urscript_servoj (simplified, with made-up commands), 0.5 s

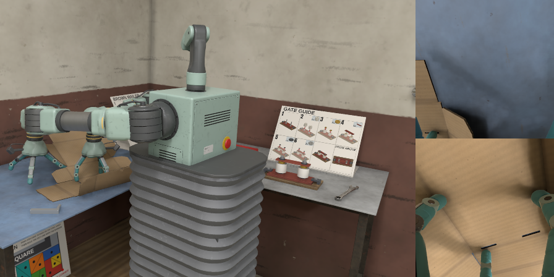R joints 85 6 -99 86 -123 96 112, 484 43 20, 0 0 -100, -49 87 0, 127, tips 0 -67 148, 68 38 146, -58 37 148. L joints 85 21 -97 54 -122 98 24, 642 207 22, 0 6 -100, 94 35 2, 142, tips 0 109 127, 96 -56 128, -102 -61 120. Torso joints 338. Base. Camera -713 1006 590, 54 -80 -25, -82 -57 6
right: servoj([1.4910, 0.0979, -1.7255, 1.4990, -2.1541, 1.6821, 1.9622])
right: rq_move(28)
right: set_thumb([0.000, -0.067, 0.148])
right: set_index([0.068, 0.038, 0.146])
right: set_middle([-0.058, 0.037, 0.148])
left: servoj([1.4876, 0.3630, -1.6986, 0.9476, -2.1241, 1.7147, 0.4275])
left: rq_move(0)
left: set_thumb([0.000, 0.109, 0.127])
left: set_index([0.096, -0.056, 0.128])
left: set_middle([-0.102, -0.061, 0.120])
set_torso([0.338])
set_base([0.000, 0.000, 0.0000])

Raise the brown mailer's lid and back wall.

right: servoj([1.5031, 0.1038, -1.7181, 1.5138, -2.1473, 1.6863, 1.9554])
right: rq_move(23)
right: set_thumb([0.000, -0.072, 0.147])
right: set_index([0.063, 0.037, 0.147])
right: set_middle([-0.062, 0.036, 0.147])
left: servoj([1.4712, 0.3561, -1.6955, 0.9312, -2.1287, 1.6901, 0.4283])
left: set_thumb([0.000, 0.110, 0.126])
left: set_index([0.095, -0.055, 0.128])
left: set_middle([-0.096, -0.056, 0.128])
